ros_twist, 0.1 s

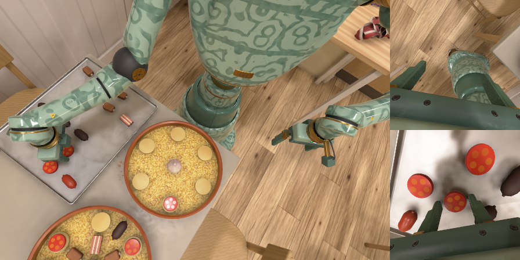R 406 -521 771, 0 1 -100, -97 -22 0, 53. L 302 217 890, 0 -1 -100, 0 -100 1, 110. Base. Camera 554 -181 1518, -36 10 -93, -12 98 15

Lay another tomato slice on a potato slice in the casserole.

right_twist: {linear: {x: 0.000, y: 0.000, z: 0.000}, angular: {x: 0.00, y: 0.00, z: 0.00}}
right_gripper: {position: 0.053}
left_twist: {linear: {x: 0.000, y: 0.000, z: 0.000}, angular: {x: 0.00, y: 0.00, z: 0.00}}
left_gripper: {position: 0.110}
cmd_vel: {linear: {x: 0.000, y: 0.000}, angular: {z: 0.00}}
